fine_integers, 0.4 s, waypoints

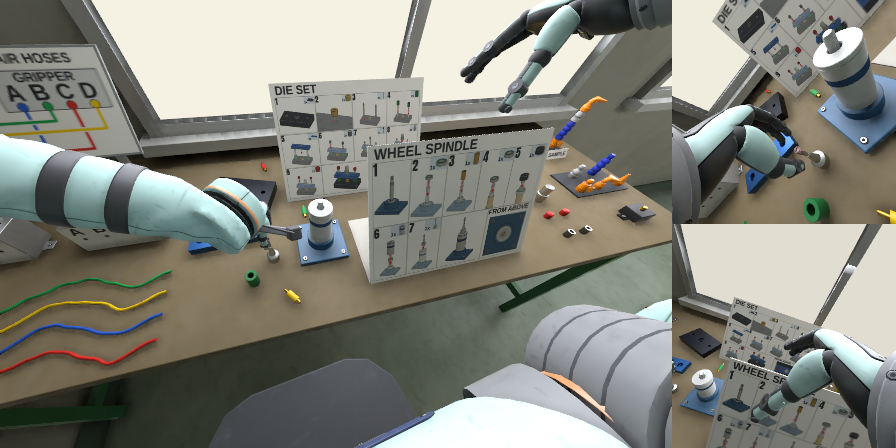R 379 -313 385, 12 46 -88, 97 -26 0, 81, tips 13 -10 103, 18 89 104, 3 90 105. L 444 7 102, 0 0 -100, -99 12 0, 36, tips 13 -15 105, 20 -64 105, 5 -64 105. Base. Head -19 44. Camera 147 -29 491, 57 -23 -79, -32 -95 5
37871,-31338,38522,-22098,-17000,-5514,8060,1268,-1039,10329,1782,8901,10427,341,8964,10528,44352,683,10206,20795,-23486,28,3611,1268,-1517,10455,1960,-6393,10539,537,-6383,10536,0,0,0,-3295,7635

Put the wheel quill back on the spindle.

37842,-31312,38538,-22105,-17012,-5510,8060,1258,-1031,10331,1784,8896,10429,337,8961,10529,44362,712,9400,20806,-23470,29,3724,1271,-1481,10466,1959,-6458,10540,534,-6372,10549,1,67,3,-3291,7635
